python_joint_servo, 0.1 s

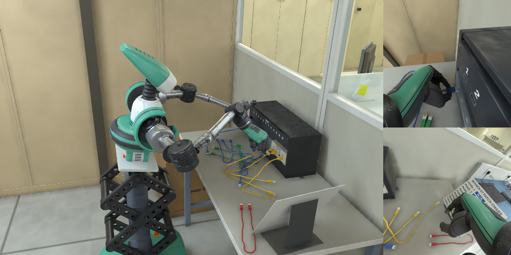R joints 130 84 -102 124 -112 86 -98, 484 -346 1049, 13 16 -98, 77 -64 0, 14, tips 15 26 124, 15 67 125, 7 44 74, -10 40 66, -21 39 59. L joints 95 27 -103 63 -133 87 -24, 701 288 863, 54 8 -84, 19 -98 3, 0, tips 11 -36 123, 16 -58 125, 7 -45 63, -10 -42 56, -22 -42 51. Torso joints 213. Base. Camera -137 -1617 1776, 22 88 -41, 97 -24 0
right.servo_j([2.275, 1.458, -1.788, 2.157, -1.947, 1.508, -1.708])
right.gripper.move(0.014)
right.move_thumb(0.015, 0.026, 0.124)
right.move_index(0.015, 0.067, 0.125)
right.move_middle(0.007, 0.044, 0.074)
right.move_ring(-0.010, 0.040, 0.066)
right.move_little(-0.021, 0.039, 0.059)
left.servo_j([1.662, 0.469, -1.797, 1.092, -2.313, 1.518, -0.416])
left.gripper.move(0.000)
left.move_thumb(0.011, -0.036, 0.123)
left.move_index(0.016, -0.058, 0.125)
left.move_middle(0.007, -0.045, 0.063)
left.move_ring(-0.010, -0.042, 0.056)
left.move_little(-0.022, -0.042, 0.051)
torso.move(0.213)
base.move(0.000, 0.000, 0.000)

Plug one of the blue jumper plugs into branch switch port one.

right.servo_j([2.274, 1.455, -1.789, 2.154, -1.947, 1.506, -1.708])
right.gripper.move(0.015)
right.move_thumb(0.015, 0.027, 0.125)
right.move_middle(0.006, 0.043, 0.074)
left.servo_j([1.660, 0.461, -1.797, 1.077, -2.314, 1.510, -0.419])
left.move_thumb(0.017, -0.055, 0.115)
left.move_index(0.020, -0.037, 0.115)
left.move_ring(-0.011, -0.042, 0.056)
left.move_little(-0.021, -0.041, 0.052)
